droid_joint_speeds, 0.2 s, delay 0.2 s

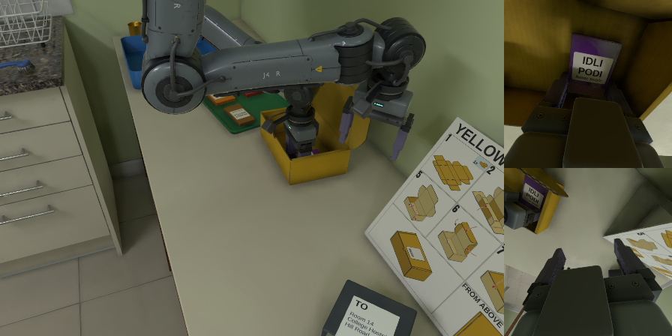R joints -16 -7 7 116 3 -99 -55, 335 -253 999, 1 9 -100, 69 -72 -6, 94. L joints 0 -4 -49 67 7 -70 41, 279 -46 818, 0 0 -100, -2 -100 0, 71. Torso joints 671. Base. Camera -82 -796 1461, 23 74 -63, 95 -31 -1

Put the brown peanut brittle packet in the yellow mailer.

[0.00, 0.00, 0.00, 0.00, 0.00, 0.00, 0.00, 0.00, -0.02, 0.02, -0.01, 0.09, 0.01, -0.06, 0.00, 0.16, 0.000, 0.000, 0.000, 0.00]
